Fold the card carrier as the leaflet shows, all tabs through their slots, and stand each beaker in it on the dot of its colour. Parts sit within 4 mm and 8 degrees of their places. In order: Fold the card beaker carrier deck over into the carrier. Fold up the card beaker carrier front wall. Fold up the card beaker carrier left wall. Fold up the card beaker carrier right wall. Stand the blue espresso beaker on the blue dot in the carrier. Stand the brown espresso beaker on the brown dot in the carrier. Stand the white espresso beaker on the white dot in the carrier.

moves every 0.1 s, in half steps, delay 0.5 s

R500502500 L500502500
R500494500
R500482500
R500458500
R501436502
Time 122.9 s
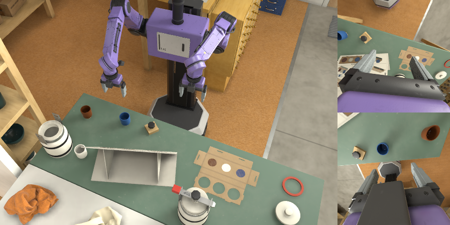C554 R429817514500600500405500532094e438748596 L527793486499600500595500469094e567744560

R501420502
R501414502
R500422500
R500442500
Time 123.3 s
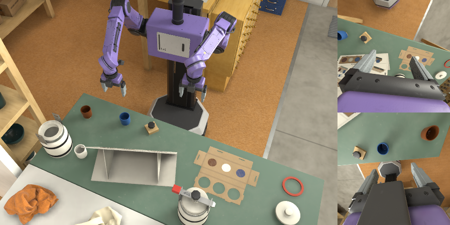C554 R429814514500600500405500532094e438747596 L527793486499600500595500469094e567744560

R500466500
R498486501
hold
hold
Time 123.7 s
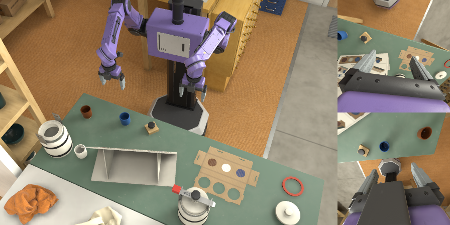C554 R429799514500600500405500532094e439747597 L527793486499600500595500469094e567744560

R500502500
hold
B499500503
B497500510
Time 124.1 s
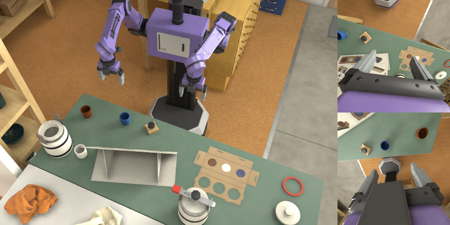C554 R429795514500600500405500532094e439747597 L527793486499600500595500469094e567744560

B494500521
R504500502 L504502502 B491500533
B488500543
R506500500 L505502503 B486499552
B484499560
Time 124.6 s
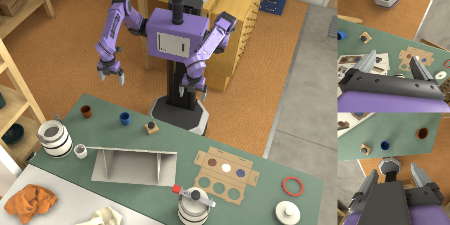C554 R430795513500600500405500531094e439747597 L528793487500600500595500470094e568744561

R503502500 L503502503 B482499567
L503502503 B480499571
B478498576
B477498579
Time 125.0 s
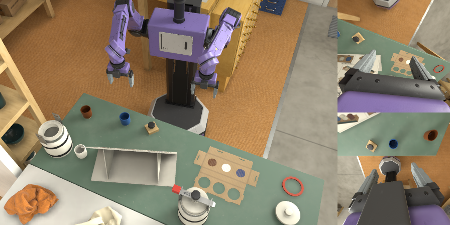C554 R447794508500600500402500519094e445747592 L547793494500600500598500481094e577744572

R501502504 B477498580
B478498579
B478498579
B479498575
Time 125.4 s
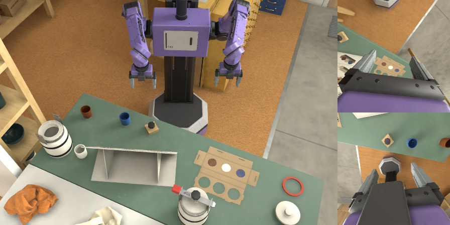C554 R476795505500600500400500498094e457747586 L578793512500600500600500502094e590744595

B480498570
B482499564
B484499557
B486499549
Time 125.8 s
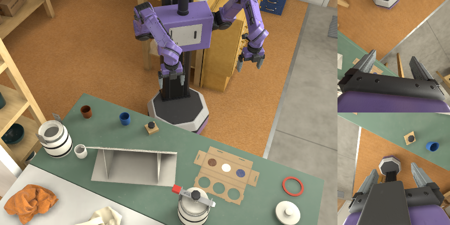C554 R510795509500600500403500474094e472747583 L607793540499600500597501526094e599744624

R497504497 L497502497 B489499541
B492499531
R497504497 B494499520
L499504496 B497500509
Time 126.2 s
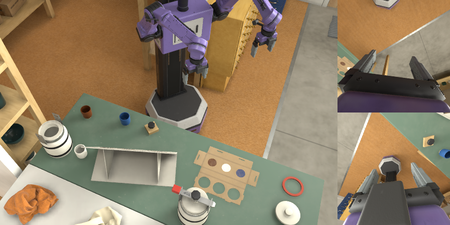C554 R536794518500600500410500456094e484747584 L625793568499600499590501544094e601744648

R495502497 L496502495 B503500500
B511500494
R499504496 B519499490
B527499486
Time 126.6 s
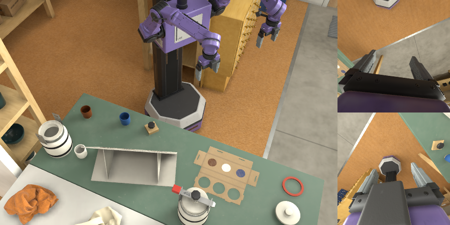C554 R548794525500600500415500447094e490747585 L632793582500600499585501553094e600744660

L503506495 B536499483
B543499480
B550499475
R499504496 B556498470
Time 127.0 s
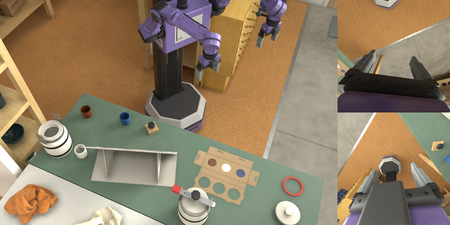C554 R547794521500600500414500449094e490747582 L631792577500600499586501551094e602744654

L499504496 B561498465
B565498464
B568498462
B570497460
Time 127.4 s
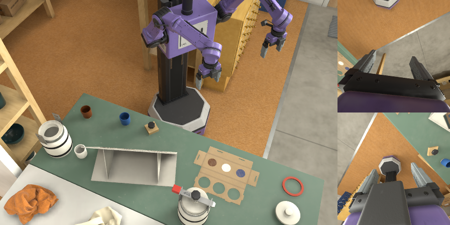C554 R546794503500600500411500455094e494747568 L634793553500600499589501546094e610744633

R498504501 B572497459
B572497460
B570497461
B568497462
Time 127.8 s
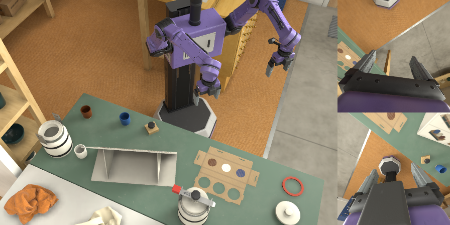C554 R541794476500600500407500464094e496747546 L635793516500600500593501536094e619744598

B565498464
B560498467
B555498469
L498500504 B549498472
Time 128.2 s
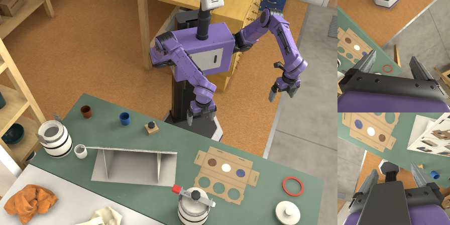C554 R532795446500600500403500476094e496747522 L630793475499600500597501524094e624744559

B543499477
B535499482
R503500503 L502500506 B527499486
B518500491
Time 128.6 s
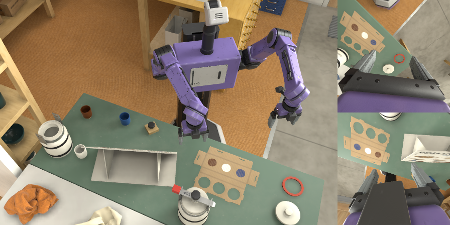C554 R522795422500600500401500487094e494747502 L622793440499600500599501513094e625744525

B510500497
hold
hold
hold
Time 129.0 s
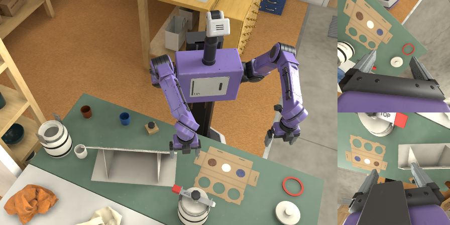C554 R514795408500600500400500493094e491747490 L615793420500600500600500507094e624744504

R498502501
hold
hold
hold
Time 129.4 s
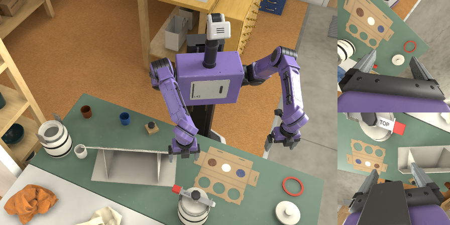C554 R515795406500600500400500493094e492747487 L615793418499600500600501507094e624744501

hold
hold
hold
hold
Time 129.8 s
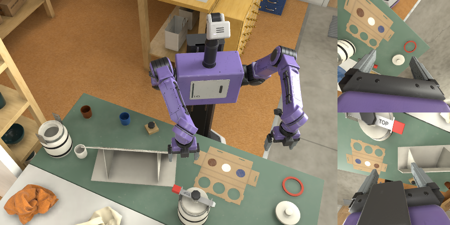C554 R514795406500600500400500494094e492747487 L615793418500600500600500507094e624744501

R504502505502494499500
R514500517504478499500e490500501
R528494534506454498500e479498503
R539484549509430498500e464498504
R545470562507410496500e456498506
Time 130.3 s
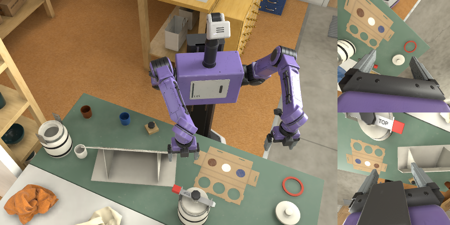C554 R514795407500600500400500494094e491747487 L615793418500600500600500507094e624744501

R544456567505398496500e450498506
R537444565499398496500e450500509
R528438558495406497500e452500509
R516444547492422499500e461502510
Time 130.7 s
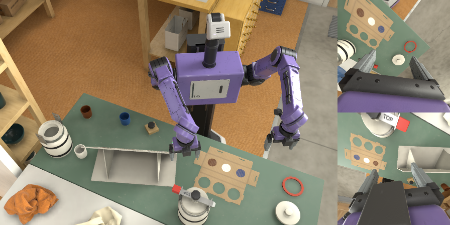C554 R517794410501600503403501476094e488746488 L615793418500600500600501507094e624744501

R509460532492446499500e474502506
R504480517496472498500
R502494506499490498500
hold
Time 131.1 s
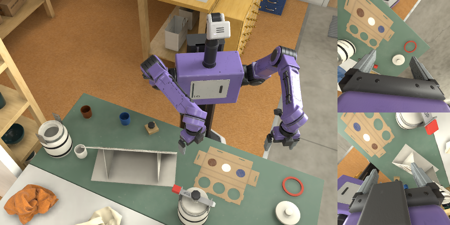C554 R524786421500600504434503425094e479746489 L615793418499600500600501507094e624744501

hold
hold
hold
hold
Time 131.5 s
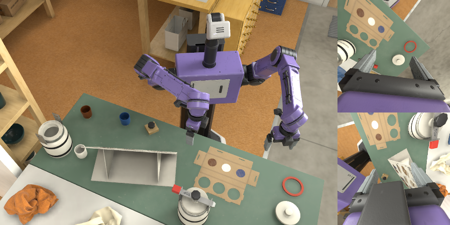C554 R526779427500600500460500408094e475747490 L615793418500600500600501507094e624744501

hold
R500506503
hold
hold
R500502500
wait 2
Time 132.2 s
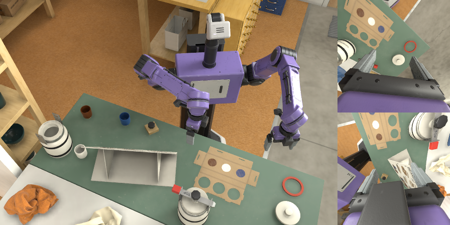C554 R526778427500600500460500408094e475747490 L615793418500600500600500507094e624744501

R501518504 L498514501500510500500
R505538509 L497528500500524500500
R511570519 L493550501500546500500
R515596527 L492568499500564500500
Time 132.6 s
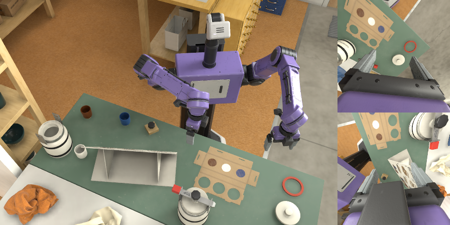C554 R526779427500600500460500408094e475747490 L615793418500600500600500507094e624744501

R519616531501498502500e464514494 L490582501500578500500
R519626534 L489590499500584500500
R520630536 L489592499500586500500
R520630536 L489594499500588500500
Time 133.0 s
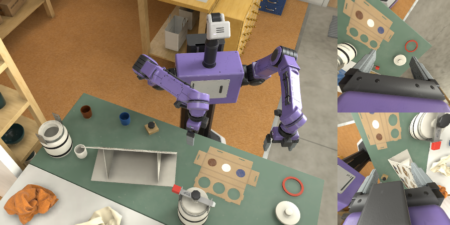C554 R527784428500600500460500408094e473747491 L614797418500600500600500494094e625745501

R521630537e489520481 L487592500500588500500e545534475
R521630537e494522474 L487592500500588500500
R520632536 L487592500500588500500
R520630536 L489594499500588500500
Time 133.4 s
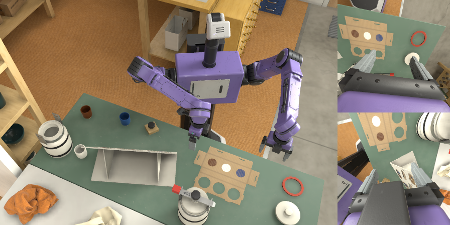C554 R530806434499600500460500408094e467749489 L612812418500600500585500447094e632748498

R519626534 L489594499498588501500
R520616533e521522466 L487592500498588501500
R515594527 L487588500498584501500
R511566519 L489584499500578500500
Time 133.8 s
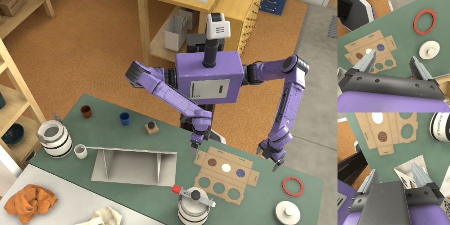C554 R534829440499600500460500408094e466753485 L610828418500600500544500410094e639755493

R505536509 L490566498500562500500
R501516504 L493548501500544500500
L496526501498524501500
hold
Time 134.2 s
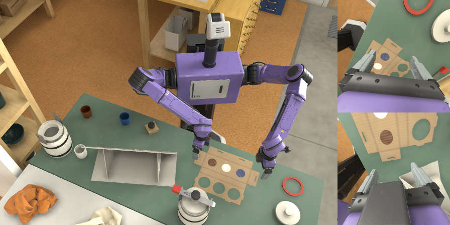C554 R537850446499600500461500408094e470757479 L608844417500600500492500400094e645763488

hold
L500502500500500500500
hold
R502504499 L500504500
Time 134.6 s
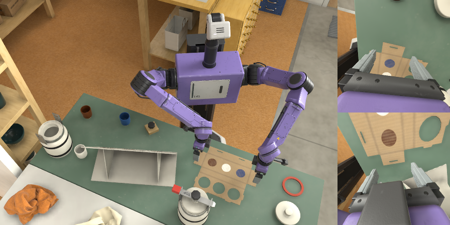C554 R538854447499600500461500408094e472758477 L607854417500600500461500408094e646769484

R502518499 L501518502
R502534499500500500497 L501534502500500500497e504514492
R503558500 L503558500e503524485
R504572499 L503572500502500499500e500528482
R504570499 L503570500e497526481
R502556499 L501556502
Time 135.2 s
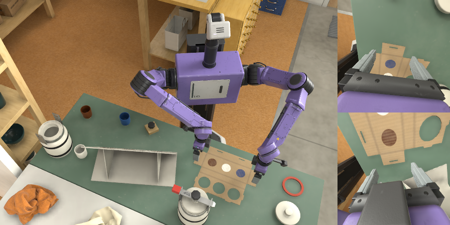C554 R538854447500600500461500408094e472758477 L606854417500600500460500408094e647769484

R500536500499502498500 L500538500
R498522501 L500524503
hold
R500506500
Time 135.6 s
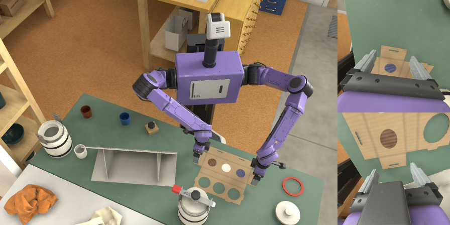C554 R538864447499600501461500408091e476762472 L607864417500600501460501408091e647774481

hold
R500504500500500500497 L500504500500500500496
hold
hold
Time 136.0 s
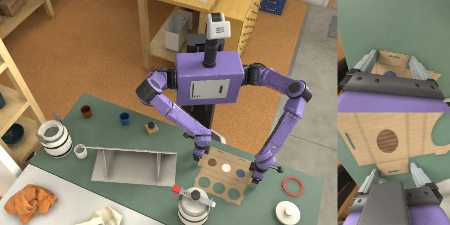C554 R538870447500600500460500408091e477763471 L607870417500600500460500408091e646776479

hold
R500504500500500500496 L500504500502502499497
hold
hold
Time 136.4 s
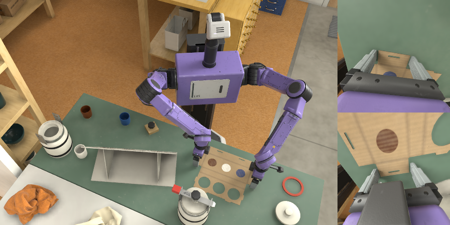C554 R538870447500600500460500408088e478763471 L607870417500600500460500408087e646776480

L500504500500500500500
R500504500500500500492 L500504500500500500492
hold
hold
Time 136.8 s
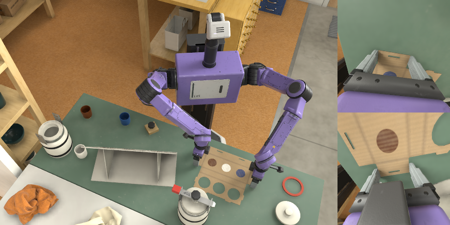C554 R538870447500600500460500408084e478763471 L607870417500600500460500408084e646776479

R500504500500500500490 L500504500500500500490
hold
hold
R500500500506500513500
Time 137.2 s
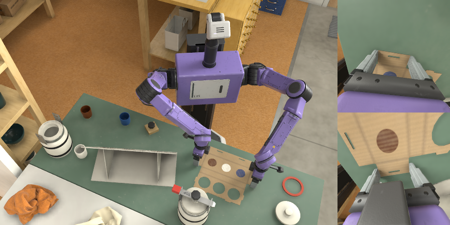C554 R538870447500600500460500408083e478763471 L607870417500600500460500408083e646776479

R500496500513500528500
R502490499520500546500
R503488497525500555500e606518486
R506486498526500559500e617528487
